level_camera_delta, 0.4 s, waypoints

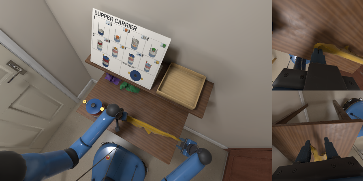R 307 937 29, -17 94 30, -43 20 -88, 40. L -73 929 187, 18 98 0, 97 -18 -15, 2. Base. Camera 1037, 2 92 40, 100 -2 0

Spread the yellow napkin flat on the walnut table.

R506506500488501479501 L497500501501499501498 B500500500
